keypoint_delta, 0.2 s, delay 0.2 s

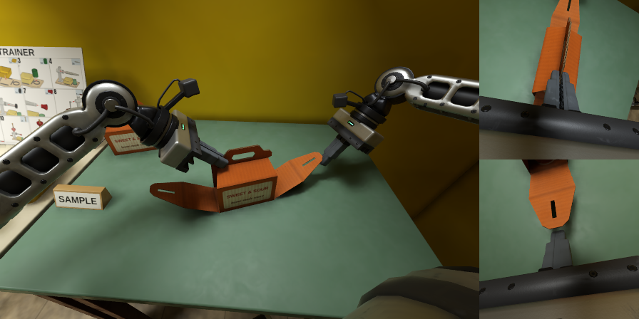R 218 330 365, -49 86 -13, -26 0 97, 0. L -40 268 297, 69 70 19, 27 0 -96, 3. Base. Head -24 42. Camera 1195, 0 67 74, 100 0 0

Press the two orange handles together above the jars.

R498497501502501500502501499 L501504500497502504499502496 B500500500
